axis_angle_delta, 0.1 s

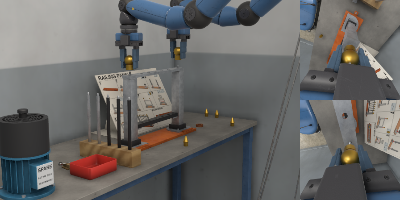R 667 -163 346, 1 0 -100, 100 1 1, 39. L 662 178 330, 0 0 -100, 96 27 0, 39. Base. Camera -434 1479 483, 60 -78 -17, -79 -61 -1

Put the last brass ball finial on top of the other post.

right position: 0.0 0.0 0.1; rotation: 0.57 0.63 -0.52 0.1; gripper: 0.0
left position: 0.0 -0.1 -0.9; rotation: -0.32 -0.72 -0.61 0.2; gripper: 2.9
base: 0.0 0.0 0.0
